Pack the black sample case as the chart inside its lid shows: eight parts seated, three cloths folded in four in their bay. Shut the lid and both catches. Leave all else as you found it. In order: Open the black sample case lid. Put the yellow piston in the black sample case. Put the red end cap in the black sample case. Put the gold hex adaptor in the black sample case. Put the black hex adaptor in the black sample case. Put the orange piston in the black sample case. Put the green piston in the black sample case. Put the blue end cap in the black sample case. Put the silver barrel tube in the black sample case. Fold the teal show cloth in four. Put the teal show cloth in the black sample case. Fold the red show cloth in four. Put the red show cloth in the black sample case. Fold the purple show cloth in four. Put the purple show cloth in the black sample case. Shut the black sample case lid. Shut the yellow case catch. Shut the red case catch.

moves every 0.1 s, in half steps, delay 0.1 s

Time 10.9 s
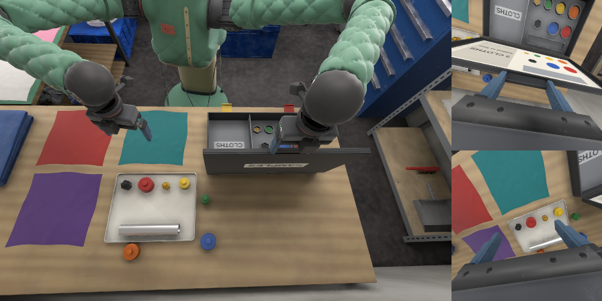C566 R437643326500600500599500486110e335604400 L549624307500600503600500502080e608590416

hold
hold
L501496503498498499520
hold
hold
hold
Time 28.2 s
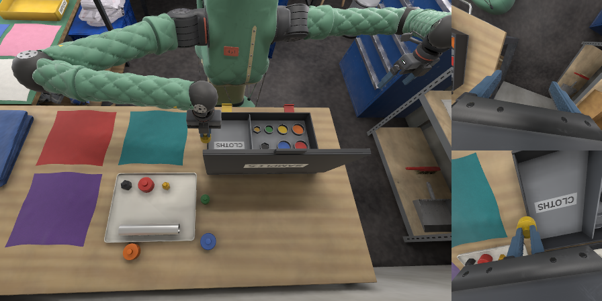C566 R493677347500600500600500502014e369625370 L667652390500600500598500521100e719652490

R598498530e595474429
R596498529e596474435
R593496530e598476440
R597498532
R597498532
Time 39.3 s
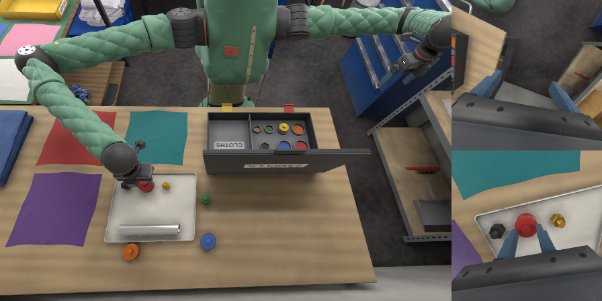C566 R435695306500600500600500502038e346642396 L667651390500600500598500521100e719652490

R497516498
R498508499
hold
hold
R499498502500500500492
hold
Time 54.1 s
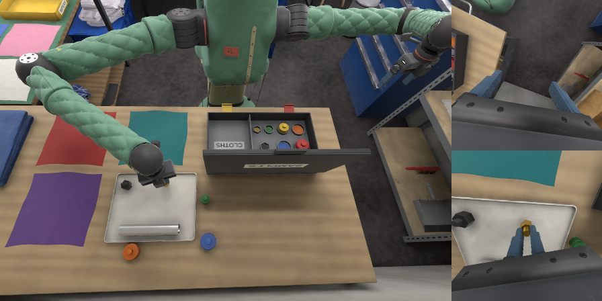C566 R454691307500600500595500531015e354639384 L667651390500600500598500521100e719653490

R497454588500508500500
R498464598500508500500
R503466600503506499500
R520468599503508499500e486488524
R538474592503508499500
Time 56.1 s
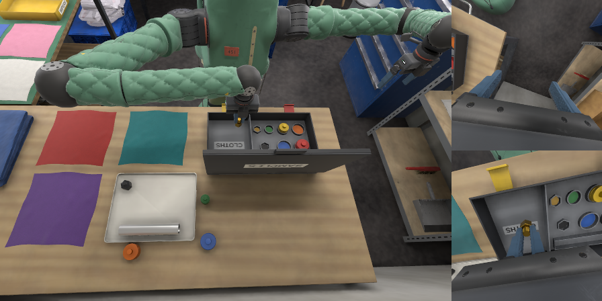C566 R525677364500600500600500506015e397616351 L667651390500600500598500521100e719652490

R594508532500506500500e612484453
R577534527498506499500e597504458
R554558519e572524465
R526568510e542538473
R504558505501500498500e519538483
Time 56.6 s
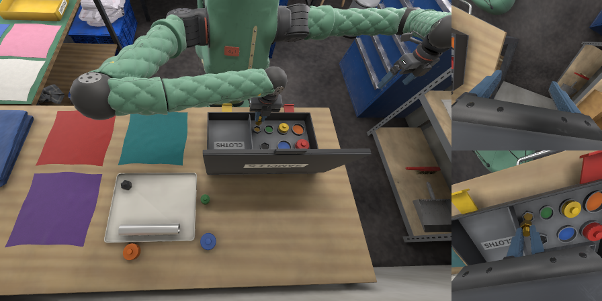C566 R546686370500600500600501502015e423613340 L667652390500600500598500521100e719652490

R496544503
R498526503
R499510502
hold
hold
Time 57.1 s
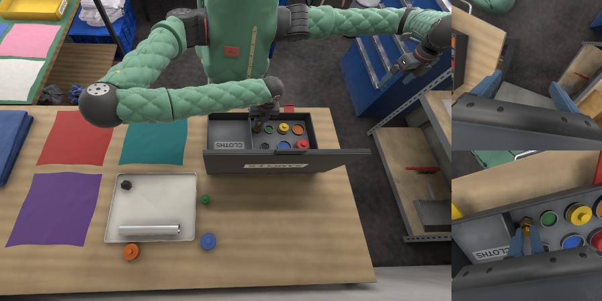C566 R546695370500600500600500502015e426619337 L667651391500600500598500521100e719652490

hold
R497498501
R498500499500498500500
R500502500
R500504500
R499506502
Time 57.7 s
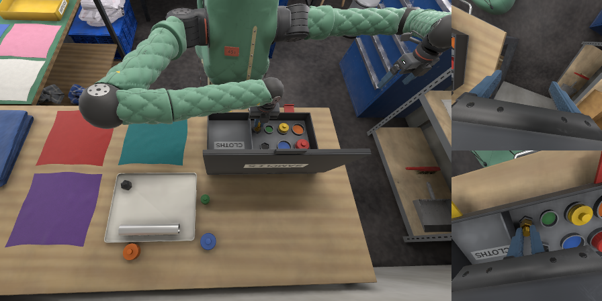C566 R546695370500600500600500503015e426619337 L667651390500600500598500521100e719652490

R497508501
R497508501
R499510502
R498510503
R498510503
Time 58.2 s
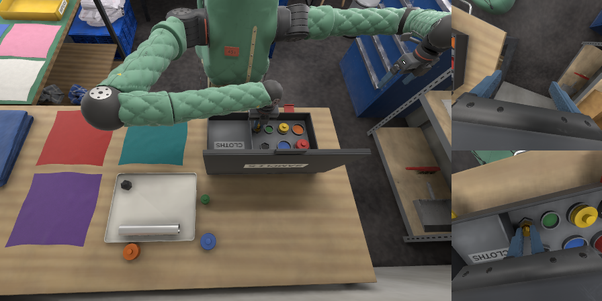C566 R546698370500600500600500503015e426621337 L667651390500600500598500521100e719652490

hold
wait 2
R499500502500500500510
R499498502
hold
hold
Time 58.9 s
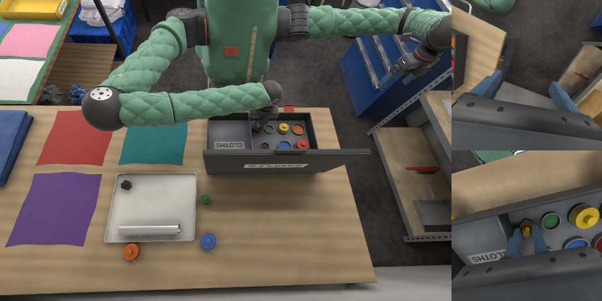C566 R546699370500600500600500503025e426622337 L667652390500600500598500521100e719652490

R497496501
hold
hold
hold
R499484502500500500509
R499466502
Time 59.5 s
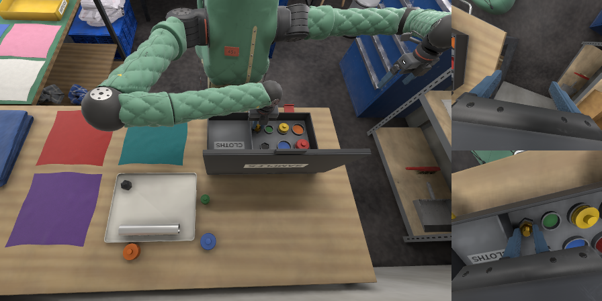C566 R546699370500600500600500503025e426622337 L667651390500600500598500521100e719652490

R496440503
R488420500e486458517
R464422494500498500500
R436438487
R413468483500496500500
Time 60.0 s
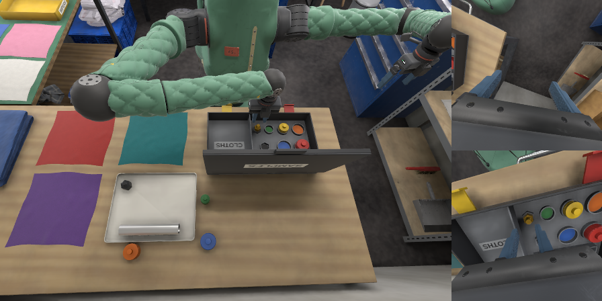C566 R543684369500600500600500503034e421614341 L667652390500600500598500521100e719652490

R402486479
R398498477500496500500e396524547
R400498478500496500500e397522552
R399498480500496500500
R399498480499496502500
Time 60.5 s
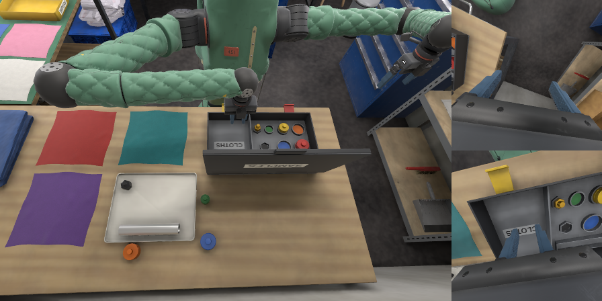C566 R519680363501600500600499506034e393617353 L667651390500600500598500521100e719652490

R398500477
R400498478500496500500e410530571
R399498480500496500500e414528576
R399496480499496502500
R402498479
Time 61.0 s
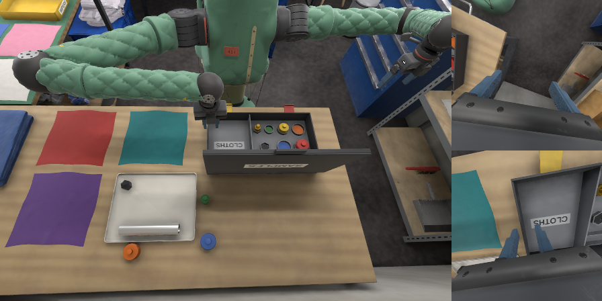C566 R493680358501600500600499510034e367625372 L667651390500600500598500521100e719652490

R402500479502496501500
R400498478
R398498477500496500500e442530582
R400498478497496501500e447526583
R399498480499496502500e454528577
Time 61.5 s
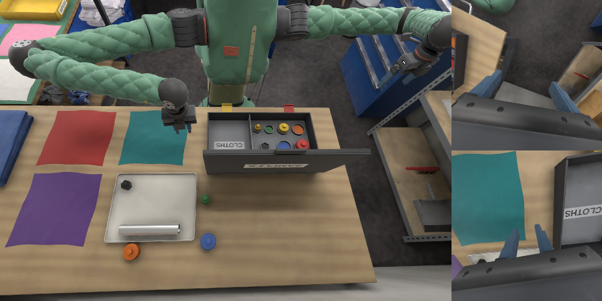C566 R467680351501600501599499513034e349635394 L667651390500600500598500521100e719652490

R400498478e459532573
R400498478499496502500e464528572
R400500478
R402498479500496500500
R401498472500496500500
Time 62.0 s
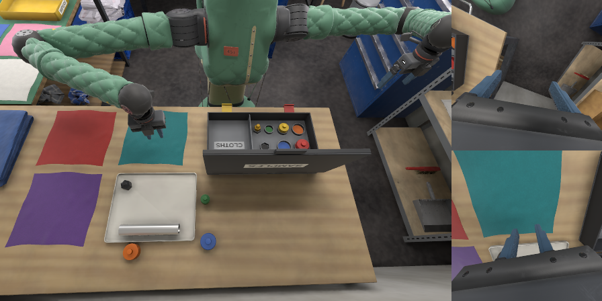C566 R441680345500600500599500517034e337642415 L667651390500600500598500521100e719652490

R408498464499494502500
R419498448499494502500
R431498431499492502500
R455498417500492500500
R475498406500490500500e522476441
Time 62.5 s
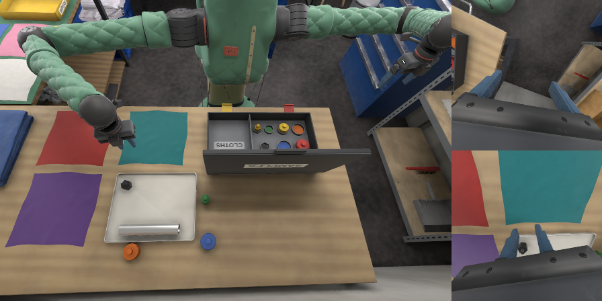C566 R419680333500600500598500522034e334647424 L667651391500600500598500521100e719652490

R492498399499490502500e529472424
R499500403497492501500
R504524420497492501500
R504548440497494501500
R502558467
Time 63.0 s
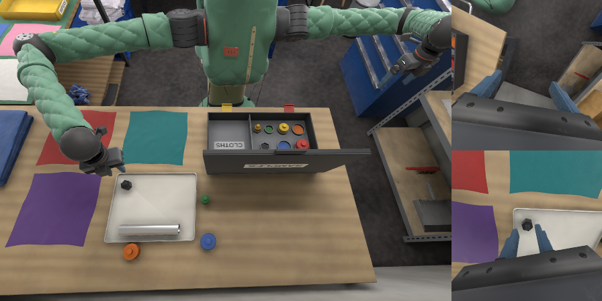C566 R415683309501600501596499530034e340642410 L667651390500600500598500521100e719653490

R501558489
R502550501
R501542503
R500528500
R500514500
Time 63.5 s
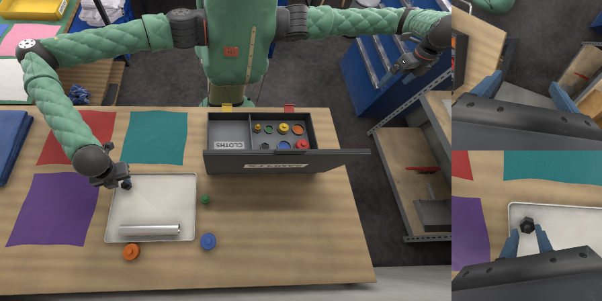C566 R416697305500600500595500531034e341645407 L667651391500600500598500521100e719653490

R501504503
hold
hold
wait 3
R502498501
hold
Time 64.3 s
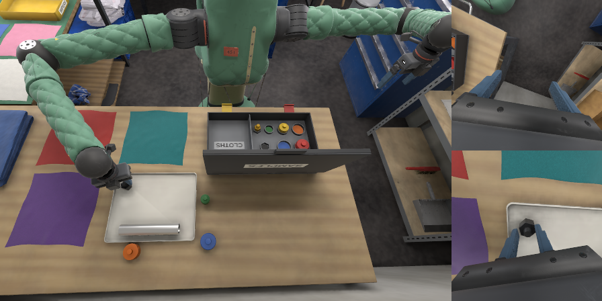C566 R416699305500600500595500531034e341646407 L667651390500600500598500521100e719653490

hold
hold
R499496502500500500492
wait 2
R499498502500500500492
hold
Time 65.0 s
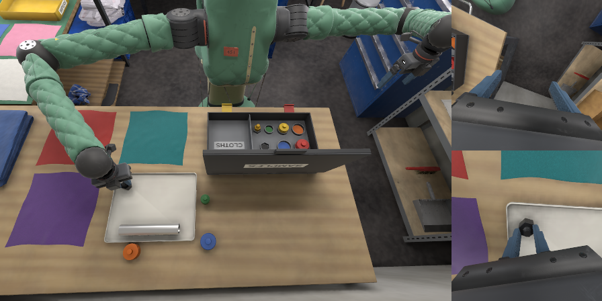C566 R416699305500600500595500531026e341646407 L667651390500600500598500521100e719653490

R501498503500500500492
hold
R500498500500500500494
hold
R499498502500500500494
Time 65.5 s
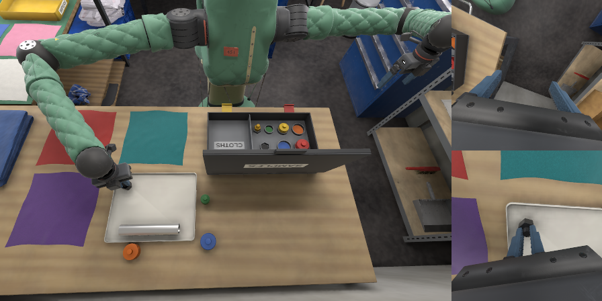C566 R416699305500600500595500531014e341646406 L667651390500600500598500521100e719653490

hold
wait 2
R499484502
R500466504e503486495
R500444521
R499430543500502500500
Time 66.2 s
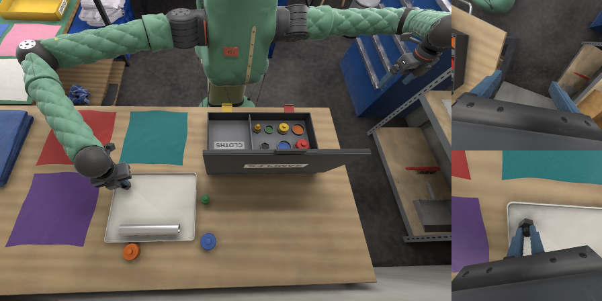C566 R416696305500600500595500531014e341645407 L667651390500600500598500521100e719653490

R498438572500506500500
R499454591500506500500
R502462602500508500500
R510466600503508499500
R534468590503508499500
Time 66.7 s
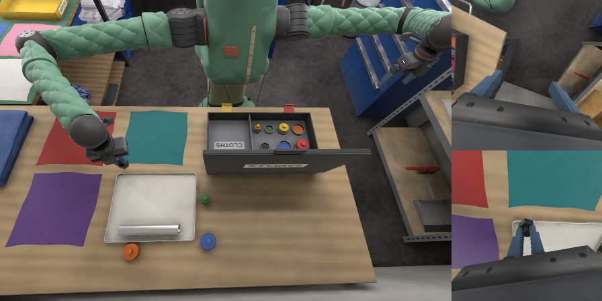C566 R416683323500600499596500527014e336645419 L667651391500600500598500521100e719652491

R559472574503508499500
R584480554500506500500e509482471
R599490533500506500500e522472441
R608496517e531466421
R610498512501504498500
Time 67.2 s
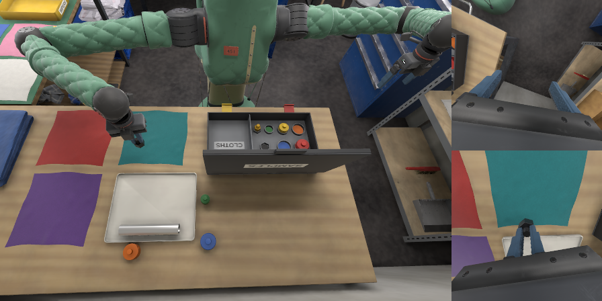C566 R435677340500600499598501520014e338641414 L667651390500600500598500521100e719652490

R607496510501506498500
R607496510
R605498509501504498500e555466407
R608498508500504500500e561462404
R608498508500506500500e567464405
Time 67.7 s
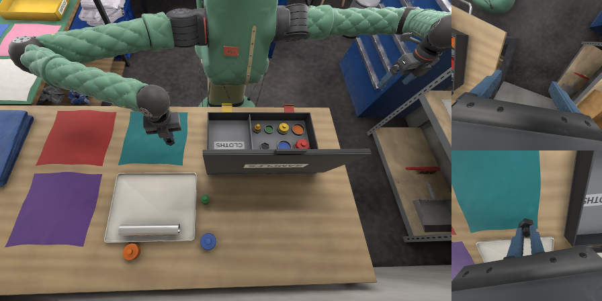C566 R460677342500600500599500516014e347635396 L667651390500600500598500521100e719652490

R608498508e571468407
R605498509499504497500e578472411
R605496509499504497500e581474413
R607498510499506497500e586472416
R604498508e591474420
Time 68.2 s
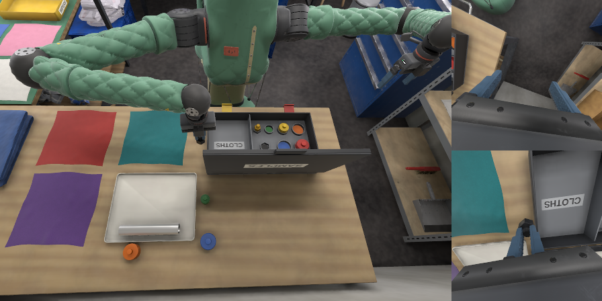C566 R489677344500600500599500512014e366626373 L667651390500600500598500521100e719652490

R604498508500504500500e594476422
R603498509500504500500e598478427
R604498510498504499500e603480432
R604496508499506497500e603482439
R604496508e606486442
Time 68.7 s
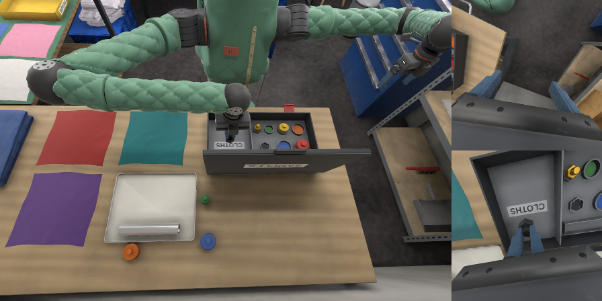C566 R517677346499600500600501508014e391619354 L667651390500600500598500521100e719652490

R604496508500504500500e608486446
R605500509500504500500e611488450
R603508509498504499500e610494456
R583532508499504497500e590512463
R559556506
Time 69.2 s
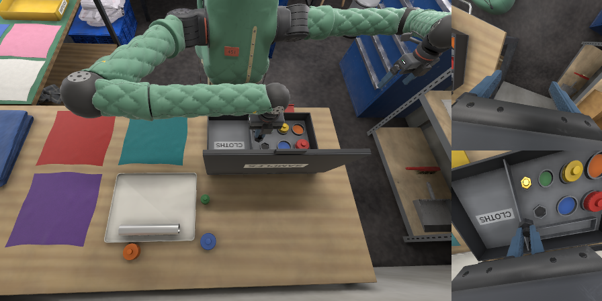C566 R545678348499600500600501504014e419614341 L667651390500600500598500521100e719652490

R529566502
R506562501
R497544501
R496526503
R498512503
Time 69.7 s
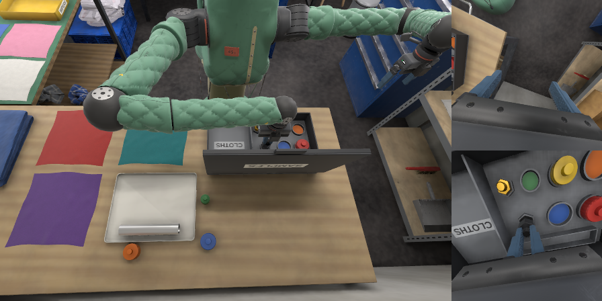C566 R553693348500600500600500503014e428622336 L667651390500600500598500521100e719652490

hold
hold
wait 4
R497496501
hold
hold
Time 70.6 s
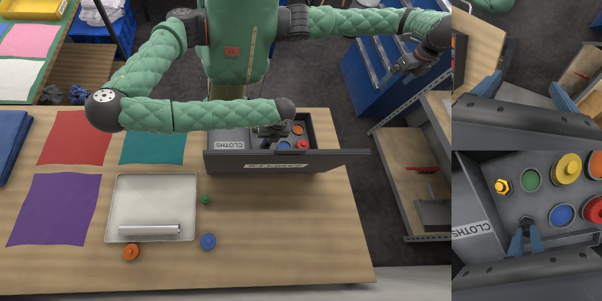C566 R553694348500600500600500503014e428623336 L667651390500600500598500521100e719652490

R496498503
hold
hold
R499498502500502500500
R499502502
R499506502
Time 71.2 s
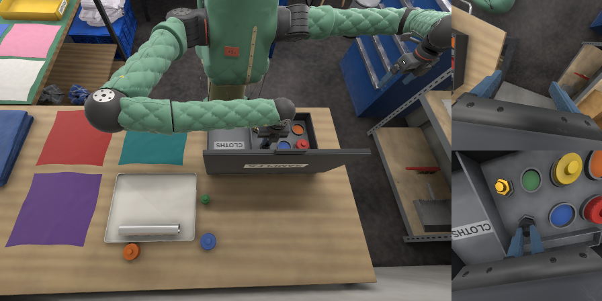C566 R553695348500600500600500502014e428623336 L667651390500600500598500521100e719652490

R499508502
R499506502
R499508502
R497508501e508502498
R496510503
